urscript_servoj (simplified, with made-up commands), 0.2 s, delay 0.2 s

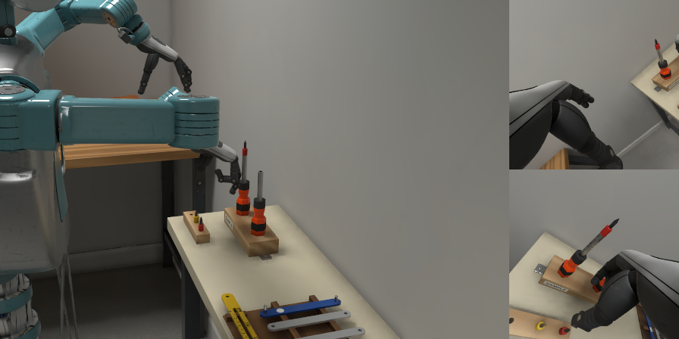R joints 95 13 -101 104 51 -93 111, 489 -27 121, 0 0 -100, 95 -30 0, 41, tips 15 4 125, 15 76 125, 6 44 74. L joints 126 67 -97 135 78 -82 69, 420 246 292, 0 0 -100, -100 0 0, 96, tips 15 12 123, 21 -106 124, 4 -106 125. Torso joints 320. Base. Camera 91 -1351 705, 32 88 -36, 94 -33 3
right: servoj([1.6647, 0.2354, -1.7551, 1.8188, 0.8942, -1.6234, 1.9404])
right: rq_move(147)
right: set_thumb([0.015, 0.004, 0.125])
right: set_index([0.015, 0.076, 0.125])
right: set_middle([0.006, 0.044, 0.074])
left: servoj([2.1912, 1.1691, -1.6885, 2.3511, 1.3559, -1.4352, 1.1999])
left: rq_move(0)
left: set_thumb([0.015, 0.012, 0.123])
left: set_index([0.021, -0.106, 0.124])
left: set_middle([0.004, -0.106, 0.125])
set_torso([0.320])
set_base([0.000, 0.000, 0.0000])

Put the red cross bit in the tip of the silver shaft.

right: servoj([1.5742, 0.2469, -1.8186, 1.9550, 0.7969, -1.6779, 2.0842])
right: rq_move(201)
right: set_thumb([0.015, 0.021, 0.124])
right: set_index([0.015, 0.066, 0.126])
right: set_middle([0.006, 0.043, 0.075])
left: servoj([2.1909, 1.1701, -1.6887, 2.3508, 1.3559, -1.4345, 1.1989])
set_base([0.000, 0.000, -0.0001])
